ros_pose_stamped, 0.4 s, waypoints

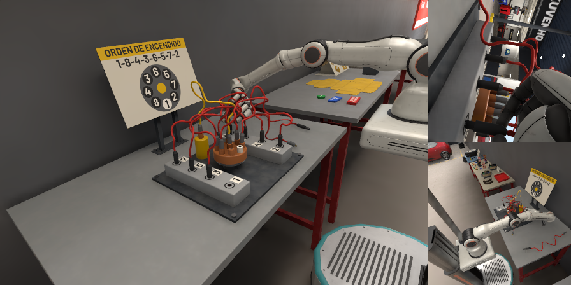R 685 250 933, 9 91 -40, -96 18 20, 1, tips 23 50 154, 26 81 157, 9 64 89, -14 62 79, -32 60 72. Base. Camera 40 1052 1328, 61 -67 -43, -76 -65 -7
pose: {position: {x: 0.6845, y: 0.2503, z: 0.9335}, orientation: {x: -0.490, y: 0.678, z: 0.411, w: 0.362}}
gripper: {position: 0.0010}
thumb: {thumb_x: 0.0228, thumb_y: 0.0502, thumb_z: 0.1536}
index: {index_x: 0.0263, index_y: 0.0808, index_z: 0.1573}
middle: {middle_x: 0.0090, middle_y: 0.0640, middle_z: 0.0889}
ring: {ring_x: -0.0143, ring_y: 0.0617, ring_z: 0.0791}
little: {little_x: -0.0315, little_y: 0.0598, little_z: 0.0717}
base: {forward: 0.0000, left: 0.0000, turn_left: 0.000}

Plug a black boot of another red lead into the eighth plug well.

pose: {position: {x: 0.6843, y: 0.2504, z: 0.9219}, orientation: {x: -0.490, y: 0.678, z: 0.411, w: 0.362}}
gripper: {position: 0.0000}
thumb: {thumb_x: 0.0275, thumb_y: 0.0744, thumb_z: 0.1412}
index: {index_x: 0.0306, index_y: 0.0557, index_z: 0.1411}
middle: {middle_x: 0.0090, middle_y: 0.0640, middle_z: 0.0890}
ring: {ring_x: -0.0144, ring_y: 0.0618, ring_z: 0.0790}
little: {little_x: -0.0311, little_y: 0.0595, little_z: 0.0711}
